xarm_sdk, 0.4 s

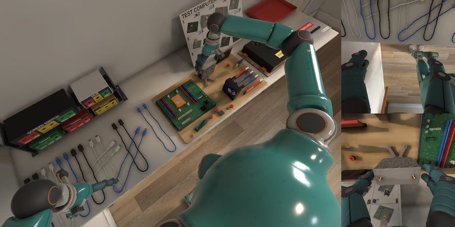R 551 -323 117, -1 0 -100, -1 100 0, 104, tips 0 -61 145, 12 60 147, -12 60 146. L 303 384 218, 0 0 -100, 0 -100 0, 126, tips 0 75 145, 12 -74 147, -12 -74 147. Base. Camera 153 154 795, 38 -21 -90, -58 -81 -5
right.set_servo_cartesian([550.9, -323.5, 117.2, 179.9, -0.6, -179.6])
right.set_gripper_position(700)
right.move_thumb(0.0, -61.2, 145.3)
right.move_index(11.5, 59.8, 146.8)
right.move_middle(-11.5, 59.9, 146.4)
left.set_servo_cartesian([303.1, 384.2, 217.8, 180.0, 0.0, 0.0])
left.set_gripper_position(850)
left.move_thumb(0.0, 75.1, 145.5)
left.move_index(11.5, -74.1, 146.5)
left.move_middle(-11.5, -74.1, 146.5)
base.move(0.0, 0.0, 0.0)

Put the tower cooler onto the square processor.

right.set_servo_cartesian([550.9, -323.5, 108.4, 179.9, -0.5, -179.6])
right.set_gripper_position(703)
right.move_thumb(0.0, -61.3, 145.9)
right.move_index(11.5, 60.1, 146.8)
right.move_middle(-11.5, 60.1, 146.7)
left.set_servo_cartesian([303.1, 384.4, 217.8, 180.0, 0.0, 0.0])
base.move(0.1, -0.1, 0.0)
